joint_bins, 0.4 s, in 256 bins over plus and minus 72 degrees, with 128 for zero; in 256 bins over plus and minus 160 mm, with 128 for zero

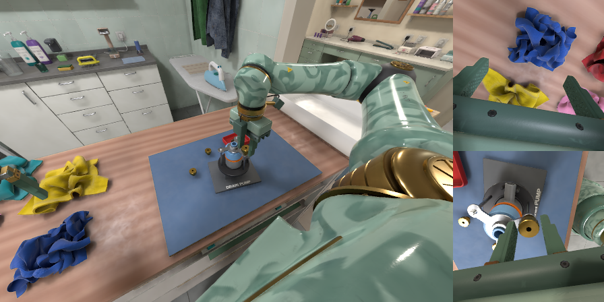R joints 108 76 -94 132 -121 114 110, 351 -312 183, 0 0 -100, -100 1 0, 35. L joints 107 41 -94 91 135 -113 87, 525 222 206, 0 0 -100, 0 100 0, 110. Torso joints 328. Base. Head -40 46. Camera 132 -52 515, 54 -44 -72, -64 -77 0

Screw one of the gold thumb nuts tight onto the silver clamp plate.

132 128 123 128 129 126 44 81 128 128 128 128 128 128 128 255 129 128 128 128 128 128
